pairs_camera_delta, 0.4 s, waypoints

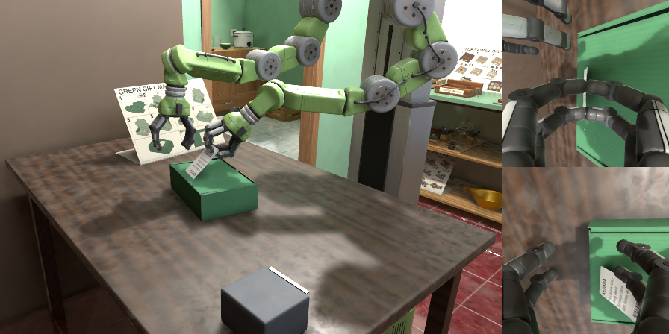R -245 -71 1282, -12 95 30, 88 -4 48, 73, tips 18 -44 147, 18 45 146, -18 45 146, -18 -44 147. L -125 -50 1252, -75 62 23, 62 54 56, 0, tips 18 6 130, 18 -5 130, -18 -6 130, -18 6 130. Base. Camera 544, 2 -94 -35

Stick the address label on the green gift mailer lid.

R: position x=+34 y=+52 z=-58 rotation rx=-0.1 ry=-0.1 rz=+0.2 grip=+1 thumb thumb_x=+0 thumb_y=-1 thumb_z=+0 index index_x=+0 index_y=+0 index_z=+0 middle middle_x=+0 middle_y=+0 middle_z=+0 ring ring_x=+0 ring_y=+0 ring_z=+0 | L: position x=+14 y=+22 z=+15 rotation rx=+1.7 ry=+1.1 rz=-2.9 thumb thumb_x=+1 thumb_y=-11 thumb_z=-7 index index_x=+0 index_y=+20 index_z=-15 middle middle_x=+0 middle_y=+20 middle_z=-16 ring ring_x=+0 ring_y=-19 ring_z=-14 | base forward=+0 left=+0 turn_left=+0.0
